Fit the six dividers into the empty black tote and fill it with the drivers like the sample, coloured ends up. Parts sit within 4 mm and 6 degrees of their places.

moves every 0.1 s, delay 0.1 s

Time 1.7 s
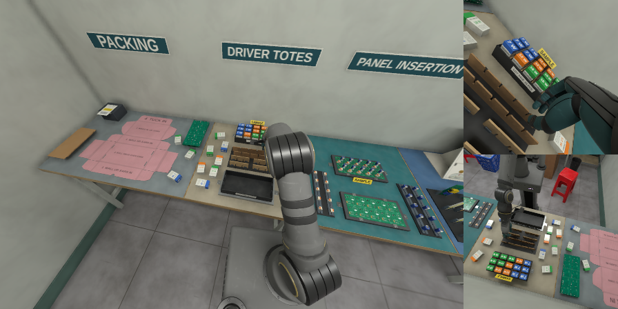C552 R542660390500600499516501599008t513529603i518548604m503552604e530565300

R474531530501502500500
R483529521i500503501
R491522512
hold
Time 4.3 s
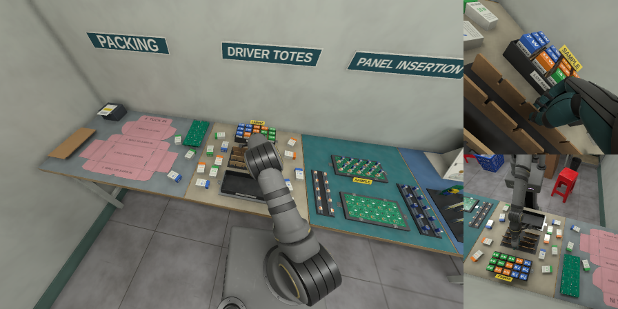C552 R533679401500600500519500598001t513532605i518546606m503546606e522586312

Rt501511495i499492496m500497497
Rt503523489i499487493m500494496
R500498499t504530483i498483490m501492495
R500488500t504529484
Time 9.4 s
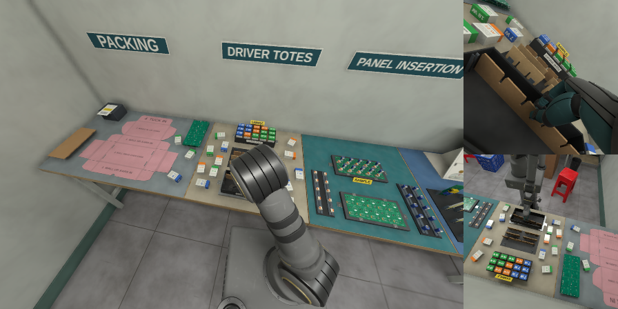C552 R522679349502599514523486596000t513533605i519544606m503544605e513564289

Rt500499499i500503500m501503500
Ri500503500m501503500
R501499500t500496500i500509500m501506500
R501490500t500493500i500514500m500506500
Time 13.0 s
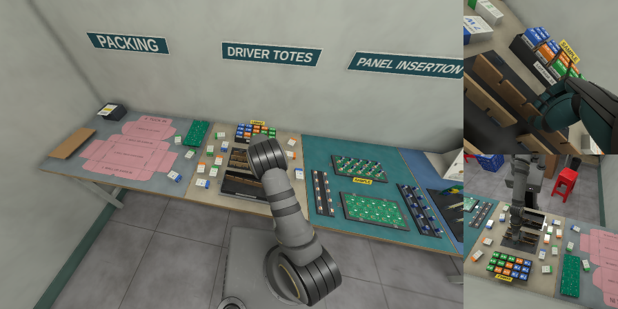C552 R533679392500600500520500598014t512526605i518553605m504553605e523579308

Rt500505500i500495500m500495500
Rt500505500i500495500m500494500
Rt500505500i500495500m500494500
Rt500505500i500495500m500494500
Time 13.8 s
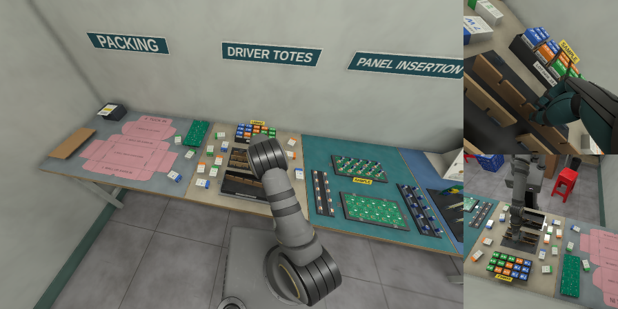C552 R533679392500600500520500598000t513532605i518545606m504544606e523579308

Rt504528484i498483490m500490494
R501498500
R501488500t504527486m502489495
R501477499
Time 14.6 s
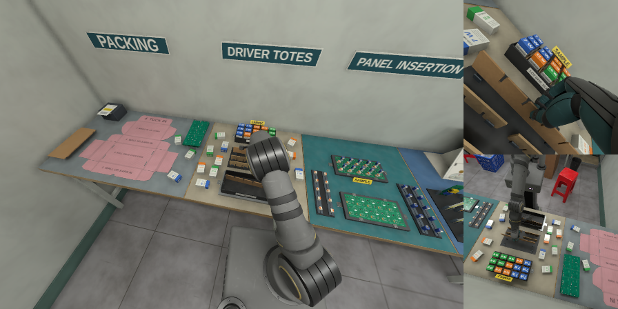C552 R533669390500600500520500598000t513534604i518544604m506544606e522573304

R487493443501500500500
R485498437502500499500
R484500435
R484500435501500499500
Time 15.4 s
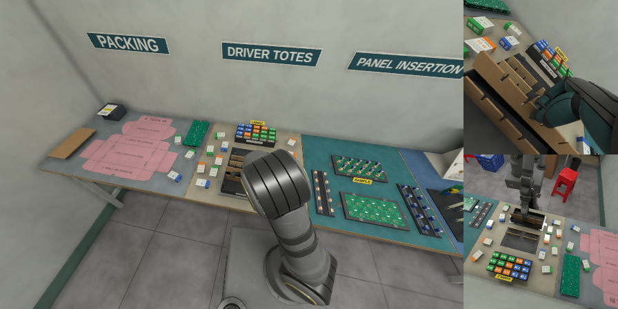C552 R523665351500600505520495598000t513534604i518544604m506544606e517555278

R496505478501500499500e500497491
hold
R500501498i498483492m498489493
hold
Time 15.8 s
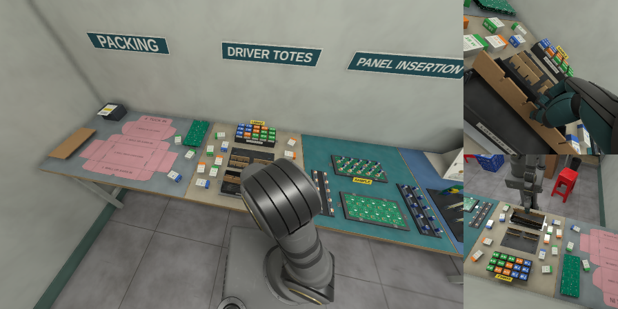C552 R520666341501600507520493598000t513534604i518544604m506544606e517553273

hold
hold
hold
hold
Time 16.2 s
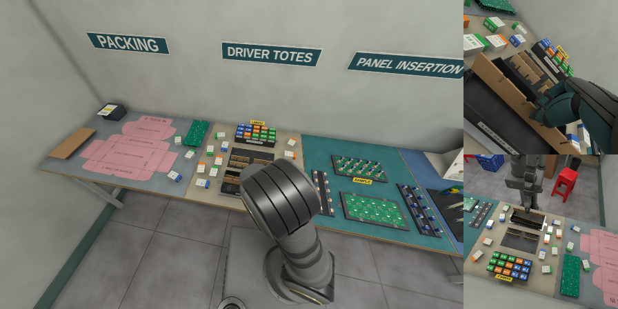C552 R520667340501600506520494598000t514534604i518544605m507544605e517554273

hold
hold
hold
hold
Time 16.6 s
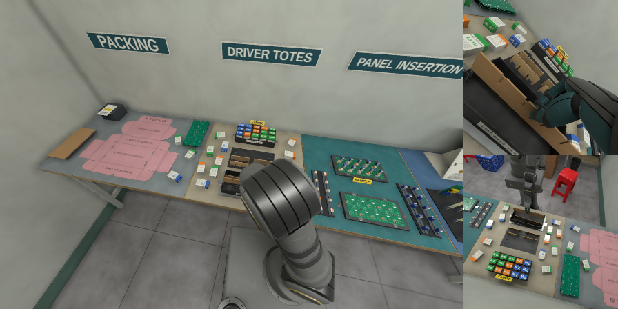C552 R520667341501600506520494598000t514534604i518544605m507544605e517554273

R502503500501500500500
R502506500502499500500i498484492m497488493
R501509500
R500509500
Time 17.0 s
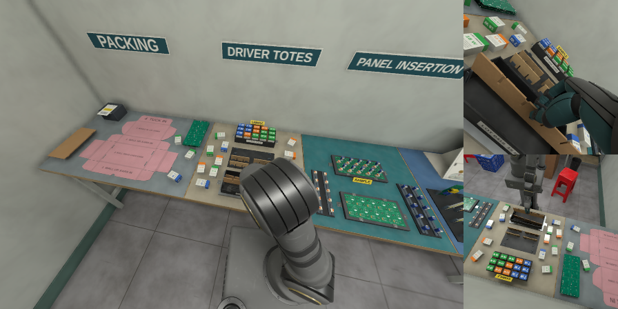C552 R520668340502600507520493598000t514534604i518544605m507544605e517554274

R500509500i499483491m499490494
R501509500
R501507501m501492495
Rm502493497
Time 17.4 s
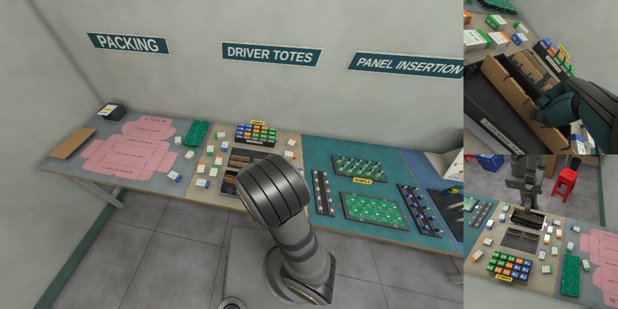C552 R520671340502600508519492598000t513534604i517544605m502543605e516556277

hold
Rm500491495
R501499500500500501500
hold
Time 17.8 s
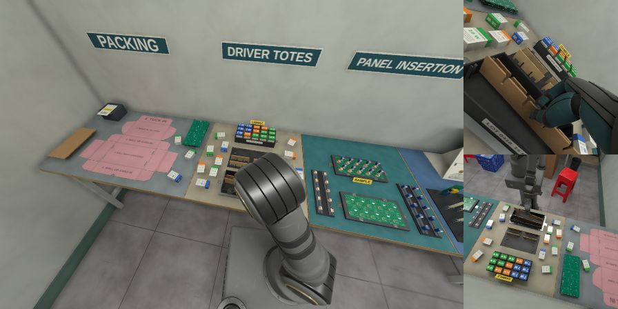C552 R520672341502600508519492598000t513535604i517545605m502543605e515556278

Rt503526486i499482491m503493496
R501500500
R501499500
R501492500t502526486m501491495
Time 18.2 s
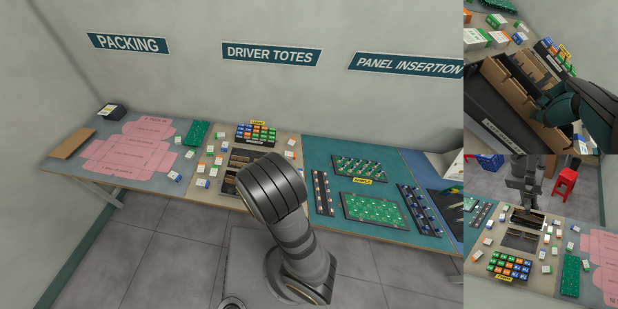C552 R520672340501600508519492598000t513535604i517545605m503544605e516556278

R501485501
R500480501
R501481501
R500487500
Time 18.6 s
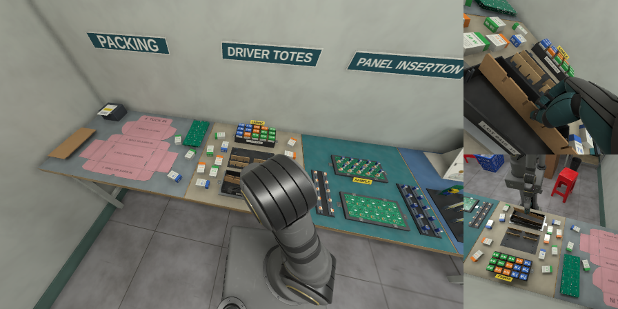C552 R520668341501600508519492598000t513535604i517545605m503544605e518554274

R501494500
hold
hold
R502500500501497500500
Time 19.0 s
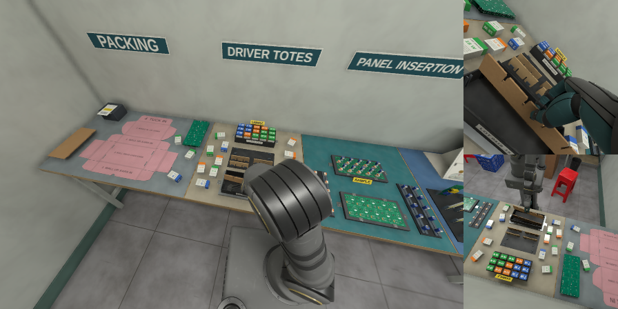C552 R520665341501600508519492598000t513535604i517545605m503544605e519552271

R502500499502494501500
R502501499503492501500
R501501500503492502500
R500502500
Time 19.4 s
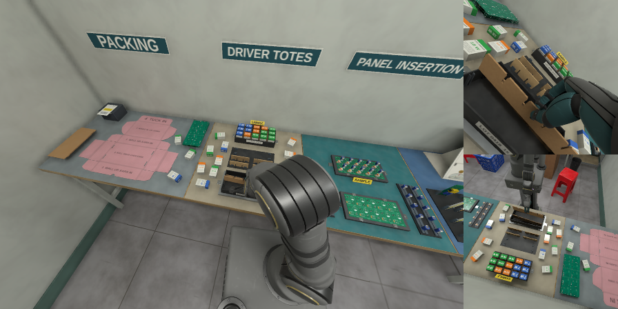C552 R521665340500599511513490599000t513535604i517545605m503544605e522552273

R500504500500497501500
R500506500
R501509500
R501510500
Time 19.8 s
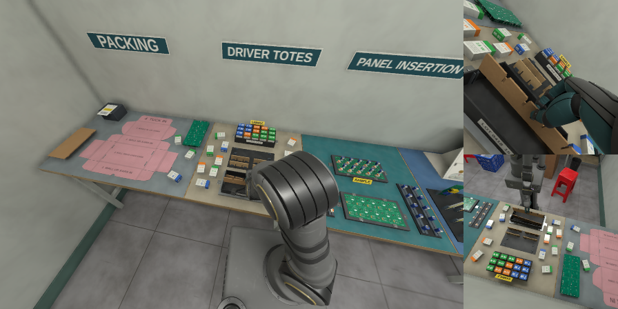C552 R520667340498599511509489599000t513535604i517545605m503544605e523552275

R501511500t501526486i499481490
R500511500
R501510500
R501507500
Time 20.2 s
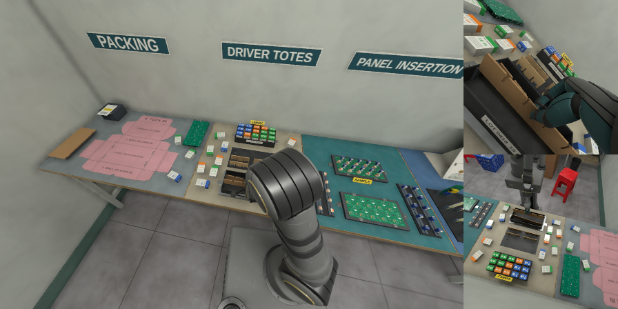C552 R520670340498599511509489599000t512535604i518545605m503544605e520554278

hold
hold
hold
R500508501
R501516501
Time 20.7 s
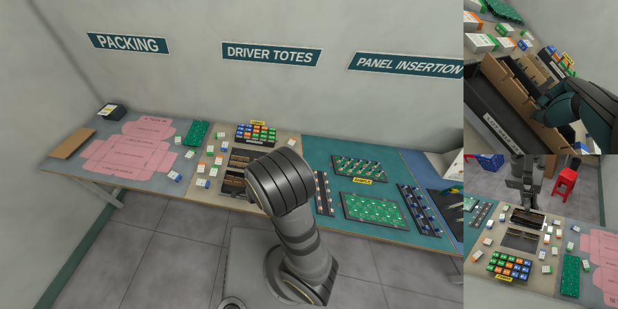C552 R520672340498599511509489599000t512535604i518545605m503544605e519555280

R501521501
R501518500t500520491i499486494m501493497
R502512500t500507498i500495498m500498499
R501506500t500499500i499500500m500501500
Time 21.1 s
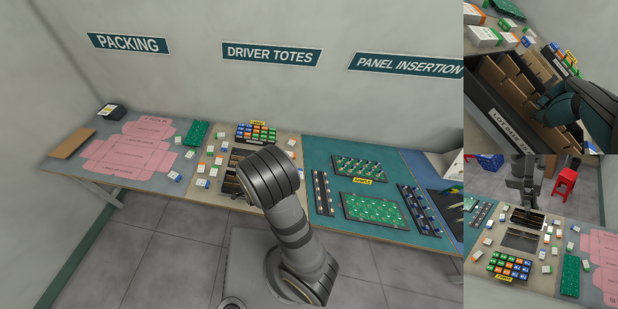C552 R520678340498599511509489599000t513535604i519545605m503544605e516560285

Ri498501500m500502500
Rt499499500i499502500m500502500
Rt499498500i499502500m500502500
R501499500t499495500i500506500m500506500
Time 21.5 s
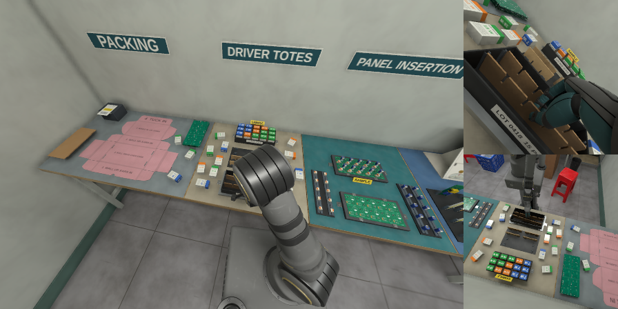C552 R520679340498599511509489599001t513532604i518547606m503546605e515561286

R501490501t500493500i500506500m500507500
R501479501500501500500t500495500i500504500
R500466504m501503500
R500459506499502500500
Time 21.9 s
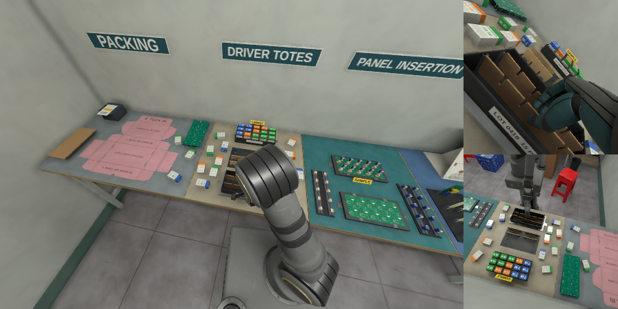C552 R521676340498599511509489599013t512527604i518552606m503552605e516559284

R499455513498502500500
R498456520497502500500
R495462532497502500500
R493470543497502500500
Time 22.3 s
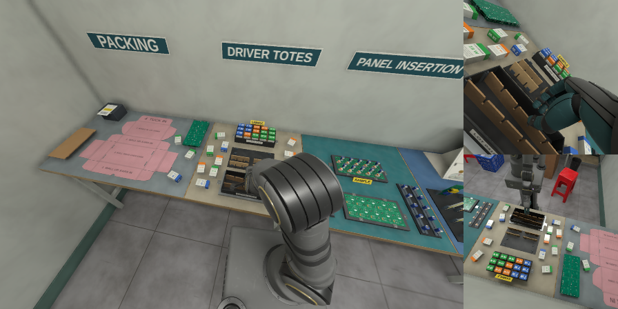C552 R520662344499600509512491599014t512526604i518552606m504553605e524551273

R491481553498502500500
R491490559498503499500
R491498561498503499500
R491504560497503499500
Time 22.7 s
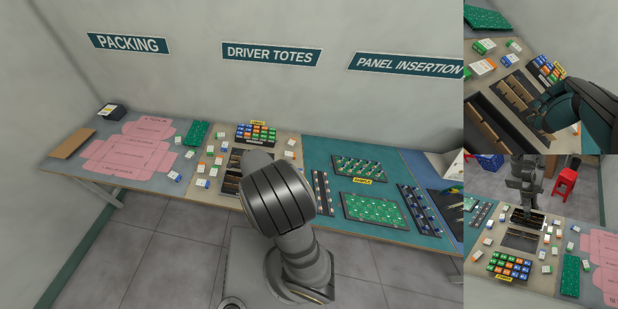C552 R517653361499600506514494599014t512526604i518552606m504553605e514555274

R493512556498503500500
R494522549498503500500
R496532537498503501500
R498539526
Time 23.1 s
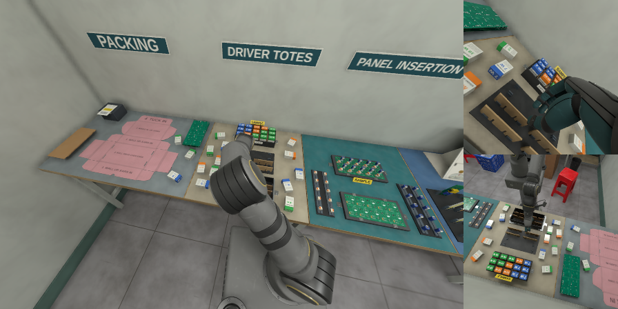C552 R514657380500600502518498598014t512526604i518552606m504553605e504570287

R500539515499502501500
R501535507
R501522502500501500500
hold
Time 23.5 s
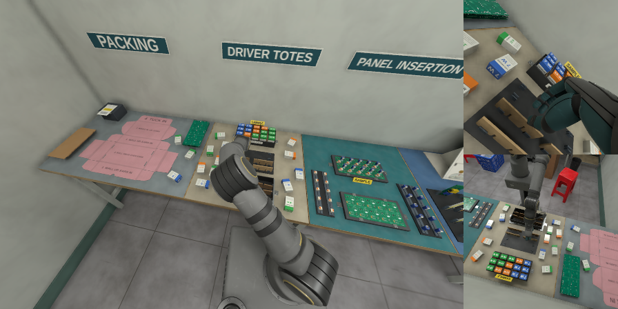C552 R513670387500600500520500598014t512526604i518552606m504553605e503580296

hold
R500500500
hold
hold
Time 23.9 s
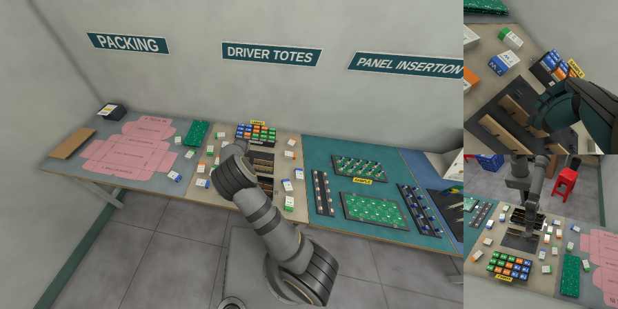C552 R513673388500600500520500598014t512526604i518552606m504553605e503581297

R501506500
R501512500
R501517500499500500500
R502516500t500503500i500496500m500497500
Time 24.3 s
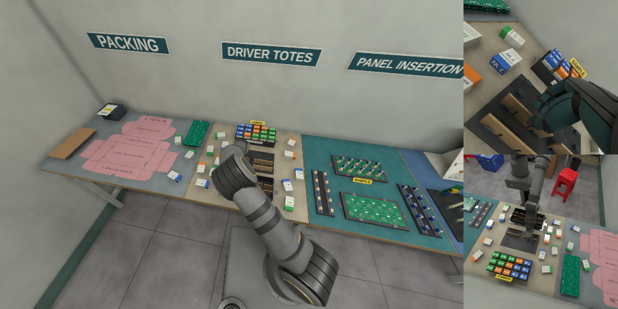C552 R513675388500600500520500598014t512526604i518552606m504553605e503582298

R501511500t500505500i500494500m500495500
Rt500505500i500494500m500495500
Rt500505500i500493500m500495500
Rt500505500i500494500m500495500
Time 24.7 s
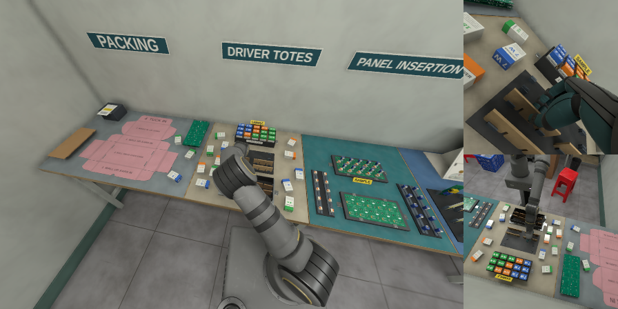C552 R513679388500600500520500598005t513530605i518547606m504548605e503585299

Rt500505500m500495500
Rt501505498i499494498m500499499
Rt502515493i499488495m500496497
Rt503525487i498481491m500493495
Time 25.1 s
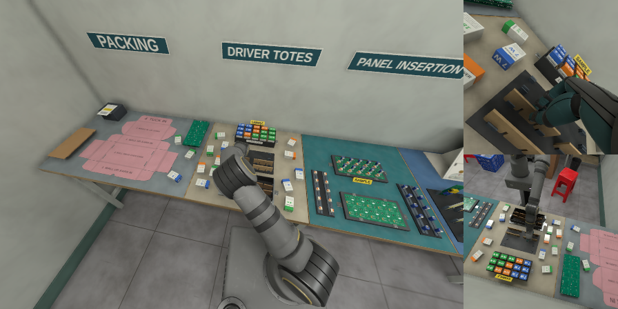C552 R513679388500600500520500598000t513532605i518544606m504545605e503585299

Rt504528485i498480489m500492495
R501498500i497480489m501492496
R501489500
R501479499t504526486
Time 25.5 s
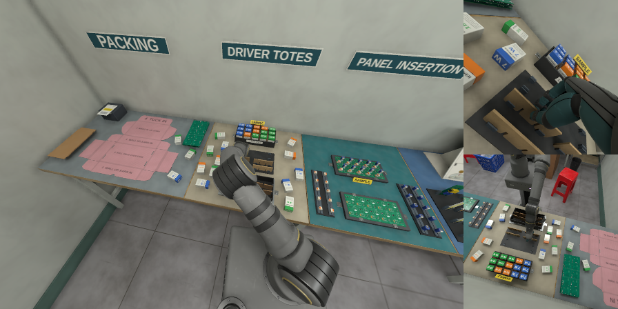C552 R513679388500600500520500598000t513534604i518543606m503544604e503585299

R501468498500498500500
R501463495500494500500
R503471485500484500500
R503483474500474500500
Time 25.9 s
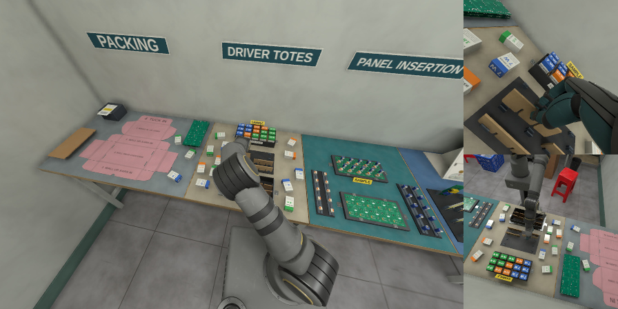C552 R513668387500600500516500599000t513534604i518543605m504545605e504579296

R503493469501469500500
R502495472501469500500
R501496474502470500500
R501497473501469501500
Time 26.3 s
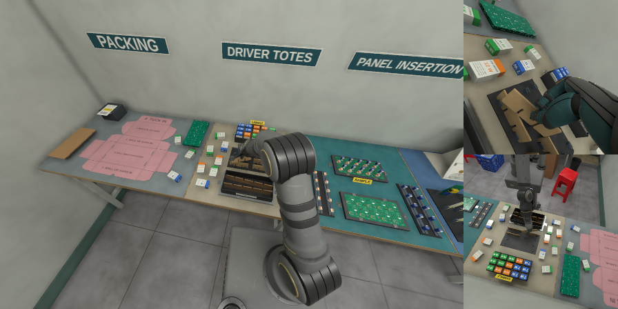C552 R514666376501600501482500598000t513534604i518543605m504545605e528563297

R502497471501468502500
R502498468501465502500
R502499466501463502500
R503499465501461502500e555512491
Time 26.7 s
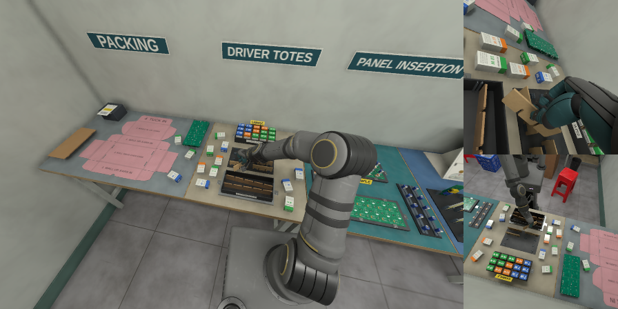C552 R514665366500600503445498584000t513534604i518543605m504545605e554562297

R503499464500460502500e544513491
R503500464500460503500e535512492
R502502464500461503500e528513495
R502504470500467502500e520512499
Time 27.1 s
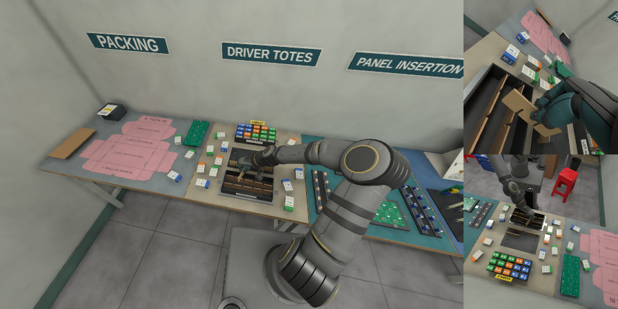C552 R515665354497600503413496549000t513534604i518543605m504545605e571565294

R502506477499474502500e513511502
R501505487499484501500e507508503
R501503494
hold
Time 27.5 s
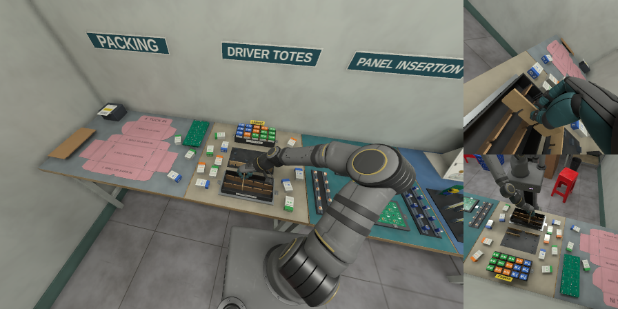C552 R515667346494600502402494521000t513534604i518543605m504545605e576569294

hold
R500501500499503502500
R500502500499506505500
R500504500
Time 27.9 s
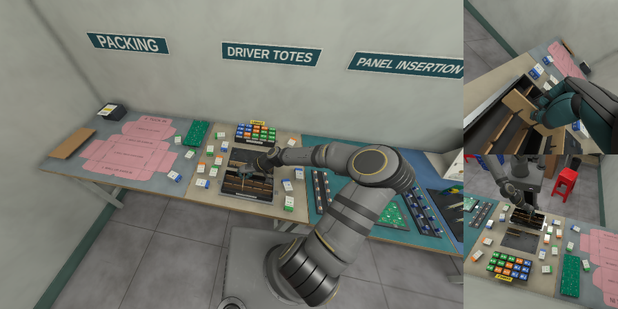C552 R515667346493600501403493522000t513534604i518543605m504545605e577570294

R501506500
R500510500
R500515500
R500519500
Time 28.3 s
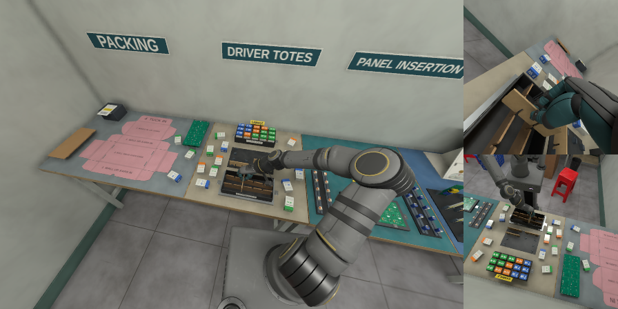C552 R515669346490599501404490526000t513534604i518543605m504545605e580572294

R501521500
R501521500
R500520500
R500513500
